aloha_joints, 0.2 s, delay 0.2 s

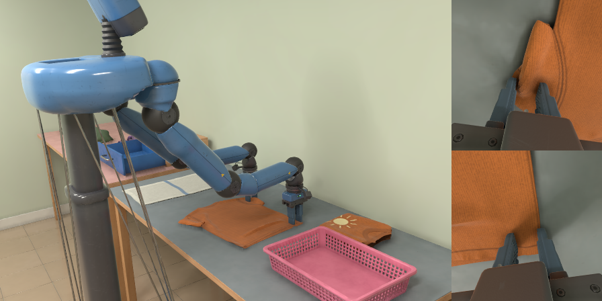R joints -3 33 62 0 -95 -91, 629 -189 14, 0 0 -100, 100 7 0, 30. L joints -9 37 55 0 -92 -77, 641 127 15, 1 0 -100, -100 -7 -1, 30. Torso joints 664. Base. Camera -479 -1469 759, 51 82 -25, 84 -54 -6
[-0.158, 0.647, 0.968, -0.003, -1.607, -1.344, 0.32, -0.049, 0.584, 1.077, 0.000, -1.659, -1.589, 0.32, 0.664, 0.000, 0.000, 0.000]

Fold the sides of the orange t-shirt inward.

[-0.158, 0.638, 0.974, -0.001, -1.607, -1.344, 0.19, -0.048, 0.571, 1.090, 0.000, -1.658, -1.590, 0.21, 0.663, 0.000, 0.000, 0.000]
